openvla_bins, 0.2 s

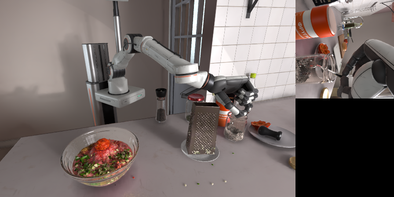R 389 59 590, 57 79 -22, 79 -44 43, 0, tips 24 54 155, 26 76 157, 9 62 98, -14 58 87, -30 57 79. Camera 408, -3 -93 -35

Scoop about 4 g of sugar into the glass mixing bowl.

129 128 126 137 128 136 0 128 128 128 128 128 128 128 128 128 128 128 128 128 128 128
